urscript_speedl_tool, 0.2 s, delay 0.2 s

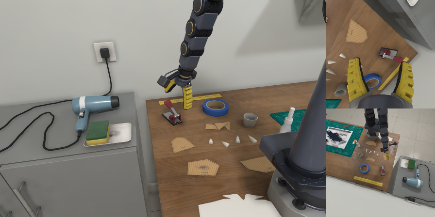R 32 299 567, -22 95 22, -61 -31 73, 68. Camera 413, -3 51 86, 100 5 0

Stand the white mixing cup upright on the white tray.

speedl(in_tool([-0.174, -0.062, -0.021, 0.02, -0.05, 0.70]), a=5)
rq_move(61)
